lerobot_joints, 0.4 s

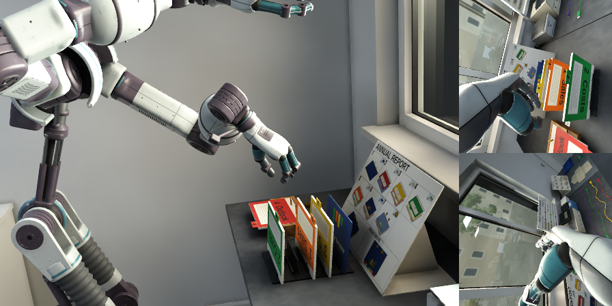R joints 33 102 10 133 -133 66 1, 626 -441 737, 95 30 -1, 27 -87 -41, 119, tips 21 -14 152, 30 130 154, 6 130 155. L joints 69 -1 -66 103 11 -109 22, 605 -210 241, 18 46 -87, -81 57 13, 22, tips 21 -37 153, 33 -79 154, 9 -79 154. Torso joints 516. Base. Camera 396 -1630 740, 5 96 -28, 99 -9 -10
{"right_j1.pos": 32.8, "right_j2.pos": 101.7, "right_j3.pos": 10.2, "right_j4.pos": 133.0, "right_j5.pos": -133.0, "right_j6.pos": 66.2, "right_j7.pos": 1.2, "right_grip.pos": 100, "right_thumb_x.pos": 21.3, "right_thumb_y.pos": -13.6, "right_thumb_z.pos": 151.9, "right_index_x.pos": 29.9, "right_index_y.pos": 129.6, "right_index_z.pos": 153.6, "right_middle_x.pos": 5.8, "right_middle_y.pos": 130.2, "right_middle_z.pos": 154.5, "left_j1.pos": 69.4, "left_j2.pos": -0.9, "left_j3.pos": -66.4, "left_j4.pos": 102.6, "left_j5.pos": 11.2, "left_j6.pos": -109.2, "left_j7.pos": 22.5, "left_grip.pos": 18, "left_thumb_x.pos": 21.3, "left_thumb_y.pos": -36.9, "left_thumb_z.pos": 153.0, "left_index_x.pos": 33.3, "left_index_y.pos": -79.1, "left_index_z.pos": 154.5, "left_middle_x.pos": 9.5, "left_middle_y.pos": -79.4, "left_middle_z.pos": 154.3, "t1.pos": 515.8, "forward.pos": 0.0, "left.pos": 0.0, "turn_left.pos": 0.0}

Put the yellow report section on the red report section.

{"right_j1.pos": 32.9, "right_j2.pos": 101.6, "right_j3.pos": 10.1, "right_j4.pos": 133.0, "right_j5.pos": -133.0, "right_j6.pos": 66.2, "right_j7.pos": 1.1, "right_grip.pos": 100, "right_thumb_x.pos": 21.2, "right_thumb_y.pos": -13.5, "right_thumb_z.pos": 151.9, "right_index_x.pos": 30.0, "right_index_y.pos": 129.5, "right_index_z.pos": 153.6, "right_middle_x.pos": 5.7, "right_middle_y.pos": 130.2, "right_middle_z.pos": 154.5, "left_j1.pos": 74.3, "left_j2.pos": -1.6, "left_j3.pos": -67.6, "left_j4.pos": 93.5, "left_j5.pos": 13.7, "left_j6.pos": -101.1, "left_j7.pos": 48.7, "left_grip.pos": 18, "left_thumb_x.pos": 21.3, "left_thumb_y.pos": -36.6, "left_thumb_z.pos": 153.0, "left_index_x.pos": 33.9, "left_index_y.pos": -78.3, "left_index_z.pos": 154.2, "left_middle_x.pos": 9.5, "left_middle_y.pos": -79.6, "left_middle_z.pos": 154.4, "t1.pos": 516.0, "forward.pos": 0.0, "left.pos": 0.0, "turn_left.pos": 0.0}
